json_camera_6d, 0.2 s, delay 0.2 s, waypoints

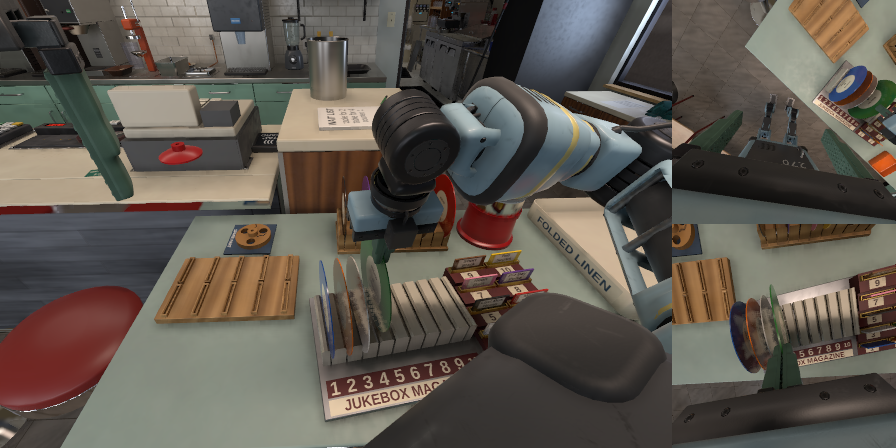R 70 47 444, -3 64 76, 98 -11 14, 1. L -193 -10 159, 0 78 62, 85 -33 42, 110. Base. Head -32 38. Camera 556, 0 -79 -62
{"right": {"position": [0.070, 0.047, 0.444], "rotation": [-0.173, -0.757, 0.630, 0.984, -0.111, 0.138], "gripper": 0.001}, "left": {"position": [-0.193, -0.010, 0.159], "rotation": [-0.531, -0.527, 0.664, 0.847, -0.328, 0.417], "gripper": 0.110}, "base": [0.000, 0.000, 0.000], "head": [-0.560, 0.667]}

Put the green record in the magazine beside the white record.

{"right": {"position": [0.071, 0.053, 0.450], "rotation": [-0.170, -0.756, 0.632, 0.985, -0.109, 0.134], "gripper": 0.000}, "left": {"position": [-0.193, -0.011, 0.159], "rotation": [-0.531, -0.524, 0.665, 0.847, -0.329, 0.417], "gripper": 0.110}, "base": [0.000, 0.000, 0.000], "head": [-0.551, 0.664]}
